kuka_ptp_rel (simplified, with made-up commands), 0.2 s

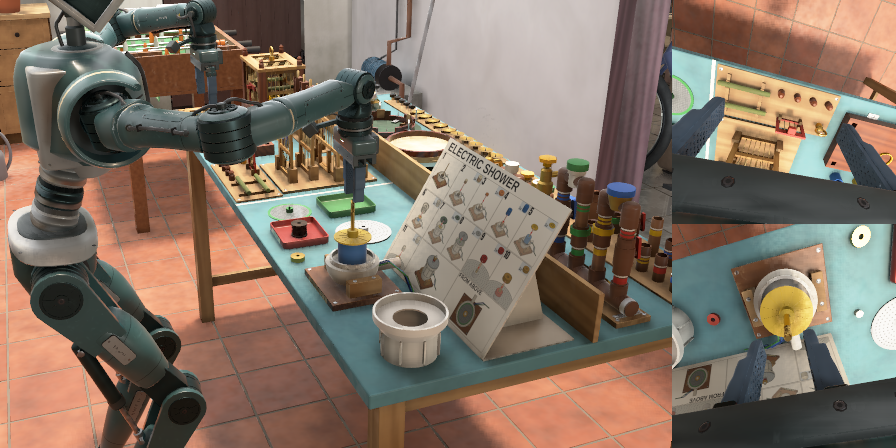R joints 105 64 -99 91 -83 94 -151, 476 -382 211, 0 1 -100, 5 100 1, 38. L joints 109 70 -91 122 -75 101 -127, 360 294 253, 0 0 -100, 0 100 0, 110. Torso joints 384. Base. Camera -124 -1718 791, 35 84 -41, 92 -39 0

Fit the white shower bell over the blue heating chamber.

R: PTP_REL {A1 0.39, A2 2.78, A3 0.43, A4 -1.38, A5 -0.76, A6 1.07, A7 1.63}
L: PTP_REL {A1 -0.01, A2 0.06, A3 0.00, A4 0.00, A5 -0.01, A6 -0.01, A7 -0.06}
